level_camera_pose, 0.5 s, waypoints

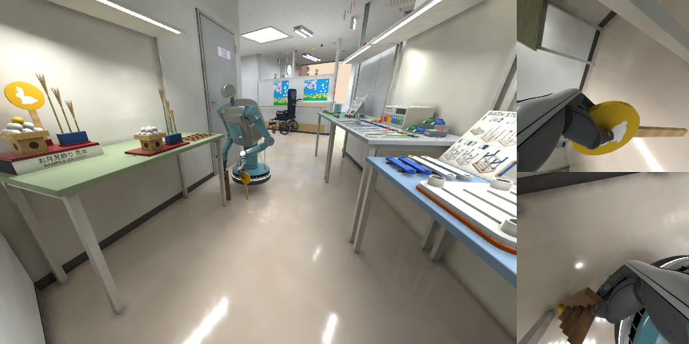R -396 767 1965, 15 61 -78, -11 80 60, 7, tips 13 32 124, 20 53 125, 4 55 125. L -144 689 1626, 39 88 -26, 59 -2 81, 3, tips 14 -35 124, 19 -53 126, 3 -54 125. Base. Camera 1036, -1 37 93, 100 1 0
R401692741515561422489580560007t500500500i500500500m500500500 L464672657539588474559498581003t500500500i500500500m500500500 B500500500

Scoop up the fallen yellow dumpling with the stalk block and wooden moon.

R401691739515560421489580559000t506533485i500479489m500494498 L464672657539588474559498581000t503477491i500517492m501508496
